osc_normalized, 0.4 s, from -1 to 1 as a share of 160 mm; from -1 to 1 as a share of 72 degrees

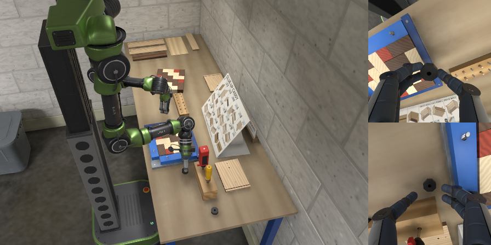R 361 -212 70, 0 0 -100, 19 98 0, 47, tips 0 -33 145, 12 31 146, -12 32 146. L 332 157 137, 1 0 -100, 50 87 0, 25, tips 0 22 145, 12 -21 146, -12 -21 146. Base. Camera 126 -1196 1345, 16 70 -69, 97 -22 0

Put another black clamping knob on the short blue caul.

[-0.006, 0.000, -0.164, 0.003, -0.006, -0.035, 0.44, 0.000, 0.065, -0.013, 0.000, -0.045, -0.006, 0.000, -0.045, -0.006, 0.002, 0.000, -0.001, 0.000, 0.000, 0.000, 0.83, 0.000, 0.000, 0.000, 0.000, 0.000, 0.000, 0.000, 0.000, 0.000, 0.000, 0.000, 0.000]
